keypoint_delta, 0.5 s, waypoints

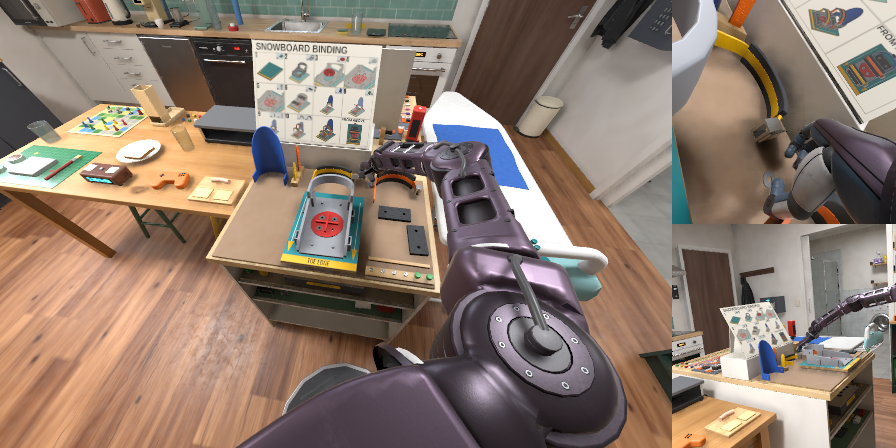R 112 548 628, 9 100 3, -36 0 93, 17, tips 14 19 90, 14 60 91, 6 37 62, -8 34 56, -18 33 50. Base. Head -30 52. Camera 574, 0 78 62, 100 0 0

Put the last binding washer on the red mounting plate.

R505520492496500504500500496t500500500i500500500m500500500r500500500l500500500 B500500500 E501500
